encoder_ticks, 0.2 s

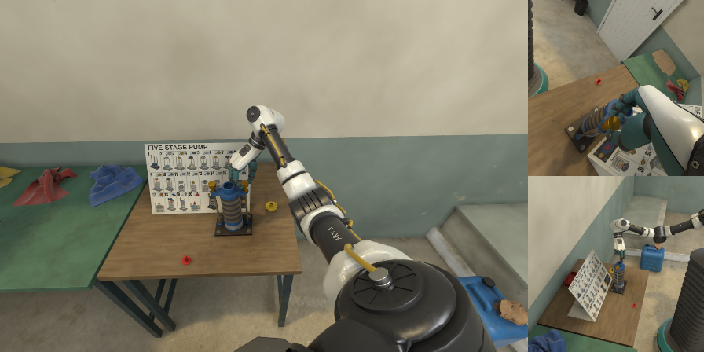R joints 44 34 70 66 -110 -71, 519 -385 242, 0 1 -100, 25 97 1, 19, tips 14 30 124, 24 63 125, 7 63 125, -10 43 56, -22 41 51. Torso joints 444. Base. Head -42 41. Camera 57 -62 756, 56 -50 -65, -67 -75 0
2554,2429,2846,2802,797,1238,19,14,30,124,24,63,125,7,63,125,-10,43,56,-22,41,51,444,0,0,2048,1574,2510

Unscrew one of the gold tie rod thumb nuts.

2537,2433,2875,2800,816,1277,4,16,46,119,23,56,123,6,55,122,-10,43,56,-21,41,52,444,0,0,2048,1574,2510
